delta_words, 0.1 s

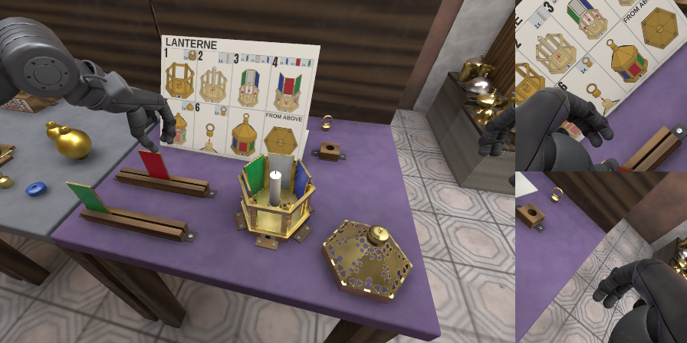R 356 246 263, 0 100 0, 10 0 99, 48, tips 15 15 125, 23 78 126, 6 79 126, -10 40 66, -21 39 60. L -205 294 391, 1 100 1, -45 1 -89, 19, tips 15 -30 124, 24 -64 125, 6 -64 125, -10 -40 66, -22 -39 60. Base. Head 6 32. Camera 451, -2 70 72, 100 2 0

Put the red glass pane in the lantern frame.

R right 0 open 1t500500500i500500500m500500500r500500500l500499499 L left 34 down 4 away 17 ccw 9 tipleft 1t500500500i500499499m500500499r500500500l500500500 B500500500 E500500
